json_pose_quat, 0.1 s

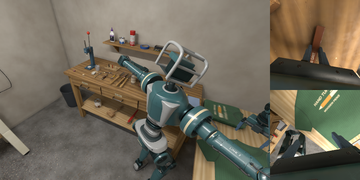R 269 -398 259, 0 0 -100, 0 -100 0, 110. L 204 530 19, 0 -1 -100, -96 -26 0, 23. Base. Camera -484 -427 836, 42 69 -59, 87 -49 5
{"right": {"position": [0.269, -0.398, 0.259], "rotation": [0.001, 1.000, 0.000, 0.000], "gripper": 0.110}, "left": {"position": [0.204, 0.530, 0.019], "rotation": [0.004, 0.795, -0.607, 0.002], "gripper": 0.023}, "base": [0.000, 0.000, 0.000]}

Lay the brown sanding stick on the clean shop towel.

{"left": {"position": [0.204, 0.530, 0.048], "rotation": [0.003, 0.795, -0.607, 0.003], "gripper": 0.000}}
